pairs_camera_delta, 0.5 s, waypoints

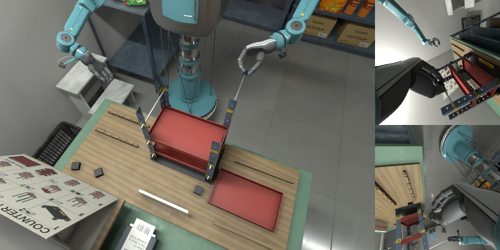R -360 -201 1005, 60 75 -27, 48 -6 88, 16, tips 15 31 124, 24 62 125, 7 62 125. L 219 -199 839, -39 91 -13, 91 36 -20, 7, tips 16 -36 124, 24 -58 126, 6 -56 125. Base. Camera 1785, -1 -51 -86

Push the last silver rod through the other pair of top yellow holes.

R: position x=+0 y=+0 z=+0 rotation rx=-0.1 ry=+0.1 rz=-0.1 grip=+1 thumb thumb_x=+0 thumb_y=+0 thumb_z=+0 index index_x=+0 index_y=-1 index_z=+0 middle middle_x=+0 middle_y=+0 middle_z=+0 | L: position x=-44 y=+85 z=-50 rotation rx=-0.1 ry=+0.0 rz=+0.0 grip=-7 thumb thumb_x=+2 thumb_y=-17 thumb_z=-6 index index_x=-2 index_y=+11 index_z=-4 middle middle_x=-1 middle_y=+7 middle_z=-4 | base forward=+0 left=+0 turn_left=+0.0
